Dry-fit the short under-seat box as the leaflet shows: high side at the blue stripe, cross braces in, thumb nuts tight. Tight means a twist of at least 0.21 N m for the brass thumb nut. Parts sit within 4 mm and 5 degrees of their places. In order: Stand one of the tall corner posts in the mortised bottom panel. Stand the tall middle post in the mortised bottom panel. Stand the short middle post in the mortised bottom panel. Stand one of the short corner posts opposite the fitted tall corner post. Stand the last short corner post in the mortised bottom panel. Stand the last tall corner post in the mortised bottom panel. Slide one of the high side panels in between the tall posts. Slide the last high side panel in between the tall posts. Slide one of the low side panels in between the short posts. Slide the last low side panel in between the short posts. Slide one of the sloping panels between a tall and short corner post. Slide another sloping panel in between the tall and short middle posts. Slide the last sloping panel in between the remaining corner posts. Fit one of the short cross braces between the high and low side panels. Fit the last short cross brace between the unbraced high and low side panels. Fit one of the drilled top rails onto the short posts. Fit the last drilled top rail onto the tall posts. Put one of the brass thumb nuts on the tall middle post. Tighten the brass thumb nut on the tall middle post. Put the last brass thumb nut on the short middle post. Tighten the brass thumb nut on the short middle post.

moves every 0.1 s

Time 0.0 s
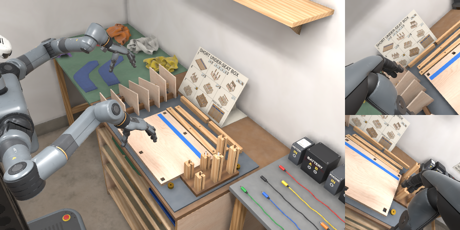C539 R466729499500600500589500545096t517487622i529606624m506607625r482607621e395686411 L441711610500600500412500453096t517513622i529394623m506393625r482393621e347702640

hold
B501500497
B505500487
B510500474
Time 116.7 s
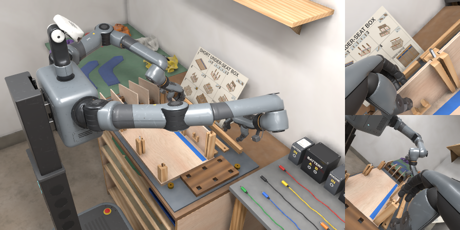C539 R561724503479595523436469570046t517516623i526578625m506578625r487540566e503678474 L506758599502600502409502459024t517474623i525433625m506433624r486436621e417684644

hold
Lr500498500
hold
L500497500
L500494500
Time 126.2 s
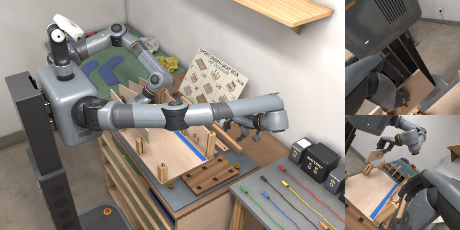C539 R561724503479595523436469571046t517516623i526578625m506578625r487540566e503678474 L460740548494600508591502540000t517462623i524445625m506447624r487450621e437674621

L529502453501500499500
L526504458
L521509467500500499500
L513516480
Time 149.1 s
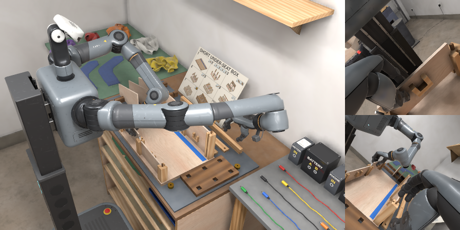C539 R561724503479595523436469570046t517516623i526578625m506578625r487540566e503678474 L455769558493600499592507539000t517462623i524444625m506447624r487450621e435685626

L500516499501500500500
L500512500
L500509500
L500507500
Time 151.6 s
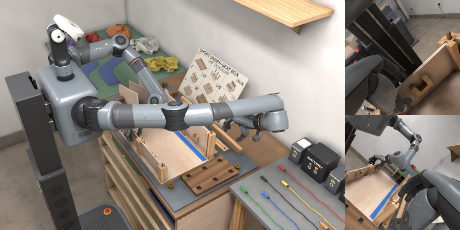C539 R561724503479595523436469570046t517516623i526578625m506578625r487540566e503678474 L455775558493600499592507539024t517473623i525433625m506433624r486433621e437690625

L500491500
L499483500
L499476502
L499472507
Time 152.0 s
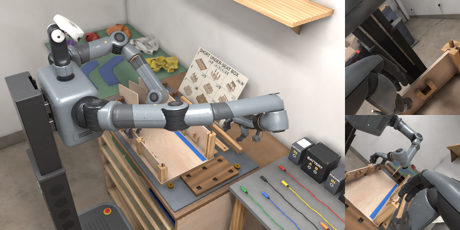C539 R561724503479595523436469570046t517516623i526578625m506578625r487540566e503678474 L455768558493600499592506539024t517473623i525433625m506433624r486433621e436686626

L497472514
L494478528e482481518
L492485541500500500500
L491490550500500499500
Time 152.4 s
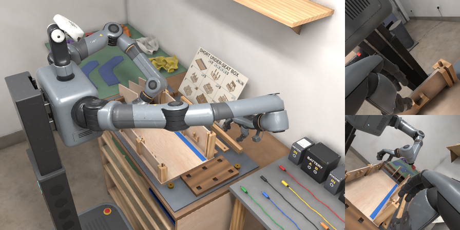C539 R561724503479595523436469570046t517516623i526578625m506578625r487540566e503678474 L453758569494600499592506539024t517473623i525433625m506433624r486433621e428678634

L490494554
L489495555501499499500
L489495555501499499500
L489495556
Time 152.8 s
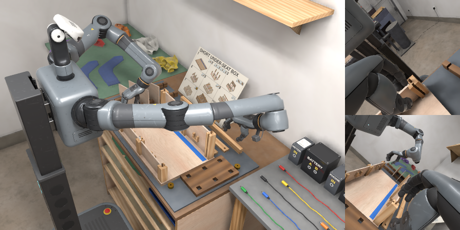C539 R561724503479595523436469570046t517516623i526578625m506578625r487540566e504678474 L449756593496600499592504540024t517473623i525433625m506433624r486433621e412674645

L489495556501500499500e465492514
L489496556e467492511
L489495556501499499500e469494509
L490495556
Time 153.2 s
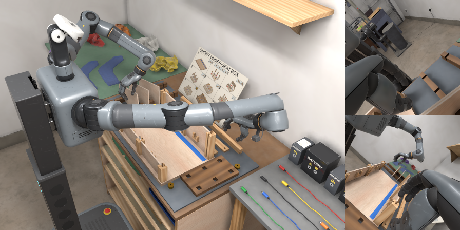C539 R561724503479595523436469570046t517516623i526578625m506578625r487540566e503678474 L444754617498600499591502540024t517473623i525433625m506433624r486433621e397671651

L490496555501500499500
L490499551501500499500
L492503545
L494510531
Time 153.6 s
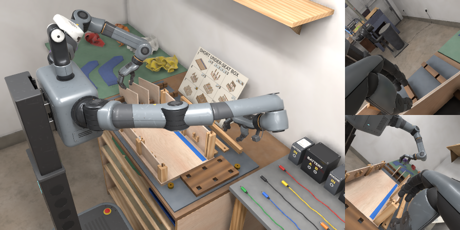C539 R561724503479595523436469570046t517516623i526578625m506578625r487540566e503678474 L440753639500600499591501541024t517473623i525433625m506433624r486433621e387672653

L497516518501500500500
L499516508
L500511502
L500505500
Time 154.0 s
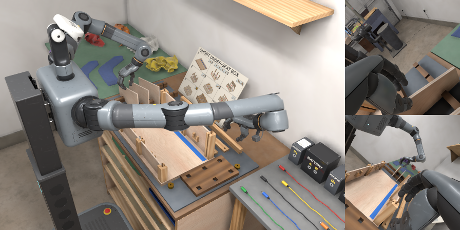C539 R561724503479595523436469570046t517516623i526578625m506578625r487540566e503678474 L439759644500600500591501541024t517473623i525433625m506433624r486433621e388674653

L500501500
hold
L500500500
hold
L500503500
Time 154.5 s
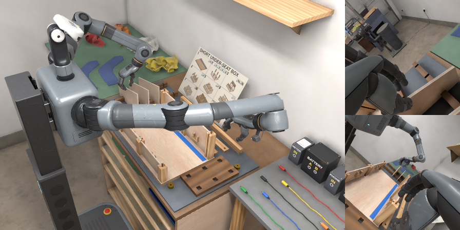C539 R561724503479595523436469570046t517516623i526578625m506578625r487540566e503678474 L439759644500600500591500541024t517473623i525433625m506433624r486433621e388674653

L500506500
L500512500
L499517500e505504500
L499519500e506505500
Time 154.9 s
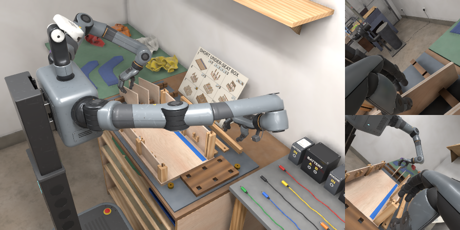C539 R561724503479595523436469570046t517516623i526578625m506578625r487540566e503678474 L439765644500600500591500541024t517473623i525433625m506433624r486433621e389676654

L500518500e505505500
L500514500
L500508500
hold
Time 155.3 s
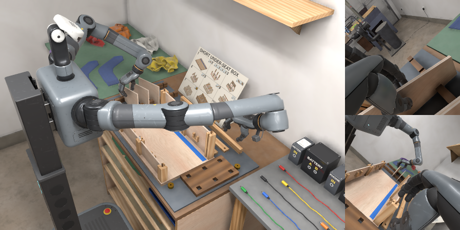C539 R561724503479595523436469570046t517516623i526578625m506578625r487540566e503678474 L439770644500600500591500541024t517473623i525433625m506433624r486433621e392678654

L499501500
hold
hold
Lt500497500i500504500m500502500r500502500
Lt500495500i499506500m500505500r500505500
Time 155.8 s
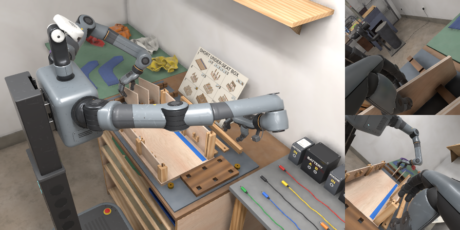C539 R561724503479595523436469570046t517516623i526578625m506578625r487540566e503678474 L439771644500600500591500541023t517473623i525433625m506434624r486433621e391678654

hold
Lt500496500i499506499m500505500r500505500
Lt500497500i499506499m500505500r500505500
Lt500497500i499506500m500505500r500505500
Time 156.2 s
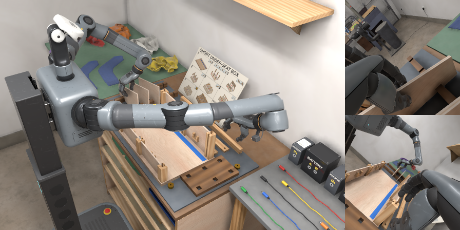C539 R561724503479595523436469570046t517516623i526578625m506578625r487540566e503678474 L439770644500600500591500541011t517468623i525441624m506440625r486439621e391678654

Lt500497500m500505500r500505500
Lt500496500i500504500m500505500r500505500
L500500500t500496500i500505500m500505500r500505500
Lt499500500i500502500m500501500r501506500
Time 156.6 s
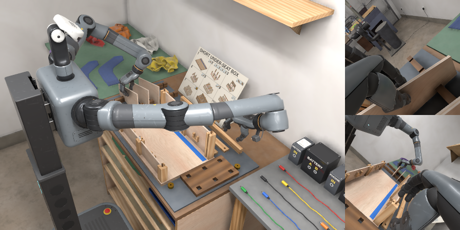C539 R561724503479595523436469570046t517516623i526578625m506578625r487540566e503678474 L439770644500600500591500541004t517465624i524444625m506446625r487445621e391678654

Lt501489496i499508497m500502498
Lt503476490i499514493m500505496
Lt504468484i499519490m500508495
Lt504470486r500505498
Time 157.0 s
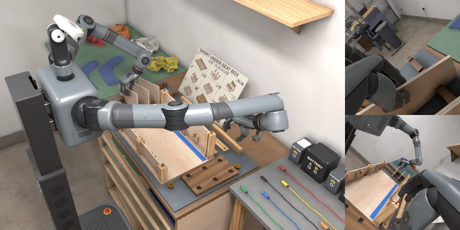C539 R561724503479595523436469570046t517516623i526578625m506578625r487540566e503678474 L439771644500600500591500541000t517463623i524445625m506447623r487449621e392678654

L500498500i498520491r500506497
L500495500m500508497
L500491500
L500484500m500507497
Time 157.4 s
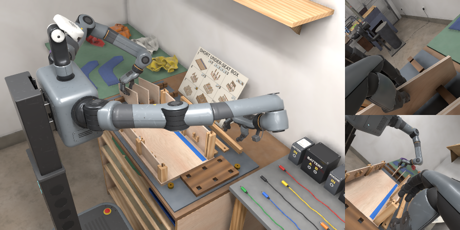C539 R561724503479595523436469570046t517516623i526578625m506578625r487540566e503678474 L439769644500600500591500541000t517463623i524446625m506447624r487450621e391677654

L501476497500499499500
L507473488500496499500
L514474477500492500500
L521478467500488501500
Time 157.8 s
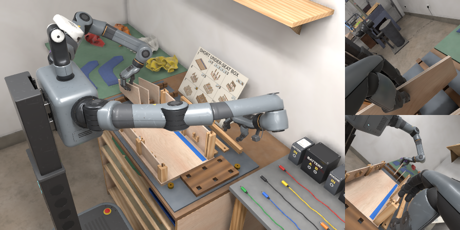C539 R560724503479595523436469570046t517516623i526578625m506578625r487540566e503678474 L442758639501600500589499546000t517463623i524446625m506447624r487450621e390674653

L525482460500486500500
L527485456500484500500e518496495
L528485454500483500500e522496493
L528485453499483500500e521497493
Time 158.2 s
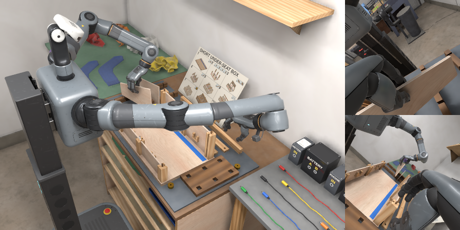C539 R561724503479595523436469571046t517516623i526578625m506578625r487540566e503678474 L454751621500600501576500565000t517463623i524446625m506447624r487450621e398672651

L528486453499483499500e521498492
L528486454500483499500
L528486454500484500500
L528486454499484499500
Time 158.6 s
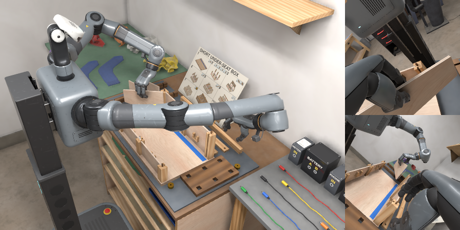C539 R561724503479595523436469570046t517516623i526578625m506578625r487540566e503678474 L466745601499600501557500582000t517463623i524446625m506447624r487450621e407671647

L529485454499483499500
L529485454500483499500
L529486453500483499500e523493483
L528486453499483499500e522492482
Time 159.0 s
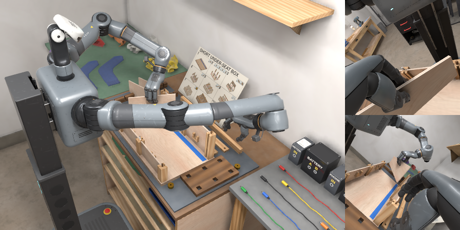C539 R561724503479595523436469571046t517516623i526578625m506578625r487540566e503678474 L478739581499600501535499593000t517463623i524446625m506447624r487450621e417669640

L528486454499483499500
L529486454500483499500
L529486454500483499500
L529485454500483499500
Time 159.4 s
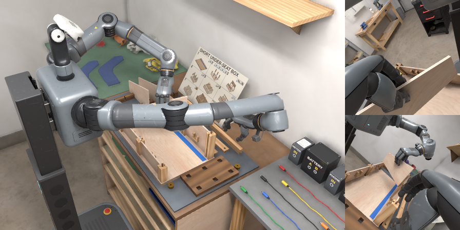C539 R561724503479595523436469571046t517516623i526578625m506578625r487540566e503678474 L490733560499600501511499599000t517463623i524446625m506447624r487450621e427666631

L529485454500483499500
L529486453500483498500
L529486453500483498500
L529486454500483499500
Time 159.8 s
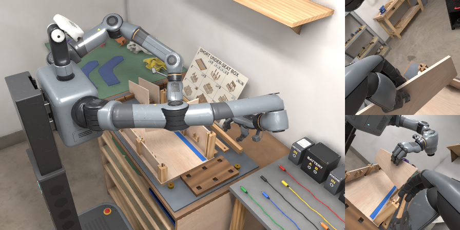C539 R561724503479595523436469571046t517516623i526578625m506578625r487540566e503678474 L502727540499600501486499599000t517463623i524446625m506447624r487450621e435662617

L529487455500483499500
L527490458500484499500
L523495463500486498500
L517504474499490498500
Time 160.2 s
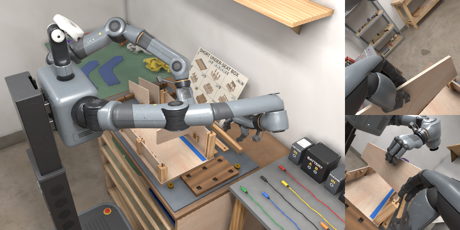C539 R561724503479595523436469570046t517516623i526578625m506578625r487540566e503678474 L513723522499600501464499593000t517463623i524446625m506447624r487450621e441659600

L510512485499494499500
L505514495
L502510500
L500505501
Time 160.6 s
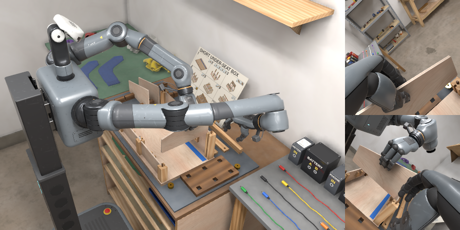C539 R561724503479595523436469571046t517516623i526578625m506578625r487540566e503678474 L516728518499600500459500591000t517463623i524446625m506447624r487450621e443662596

hold
hold
L501500501499500498500
L502501502497500498500
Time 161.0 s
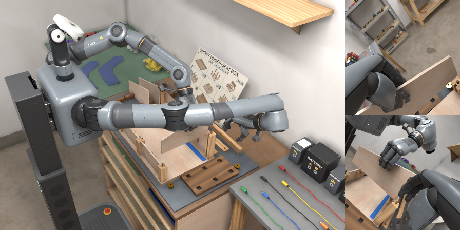C539 R561724503479595523436469570046t517516623i526578625m506578625r487540566e503678474 L516728518500600500459501591000t517463623i524446625m506447624r487450621e443663597

L502502502497500498500
L502502502497500498500
L501503501498500499500
L499505500
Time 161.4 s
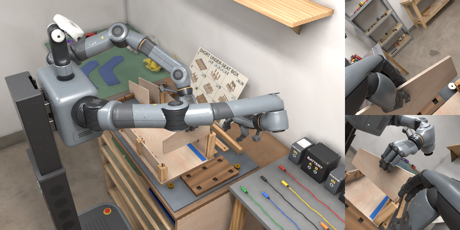C539 R561724503479595523436469570046t517516623i526578625m506578625r487540566e503678474 L517729519503600495460505591000t517463623i524446625m506447624r487450621e443665599

L499506500
L500506500
L501504501
L502501502t505471487i498521490
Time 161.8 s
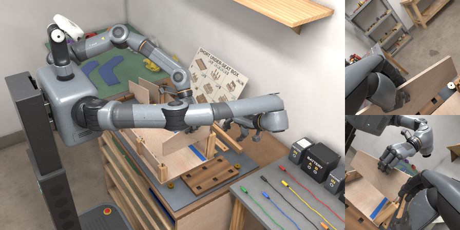C539 R561724503479595523436469570046t517516623i526578625m506578625r487540566e503678474 L517732519502600495460505591000t517463623i524446625m506447624r487450621e444666599

hold
L500500501
L499500501500499500500
L499500501
